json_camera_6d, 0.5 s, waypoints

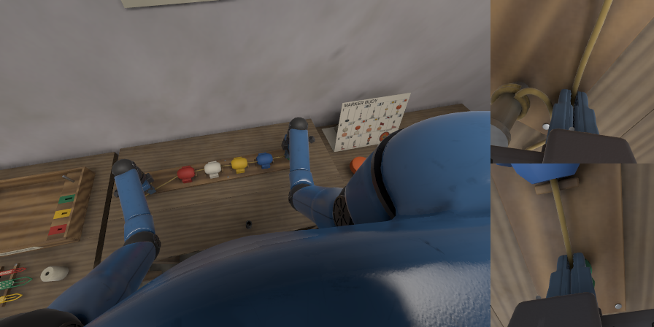R 225 -45 957, 0 51 86, -20 -84 50, 5. L -454 130 875, 0 49 87, 60 70 -39, 6. Base. Camera 855, 0 -50 -87
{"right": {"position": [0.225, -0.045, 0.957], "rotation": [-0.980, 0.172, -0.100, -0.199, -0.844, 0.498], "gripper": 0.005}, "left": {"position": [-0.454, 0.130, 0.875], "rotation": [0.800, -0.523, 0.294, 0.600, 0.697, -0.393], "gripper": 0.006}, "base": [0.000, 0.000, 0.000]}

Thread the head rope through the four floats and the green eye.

{"right": {"position": [0.226, -0.045, 0.958], "rotation": [-0.980, 0.172, -0.099, -0.199, -0.843, 0.499], "gripper": 0.000}, "left": {"position": [-0.453, 0.128, 0.876], "rotation": [0.804, -0.517, 0.295, 0.595, 0.701, -0.394], "gripper": 0.007}, "base": [0.000, 0.000, 0.000]}
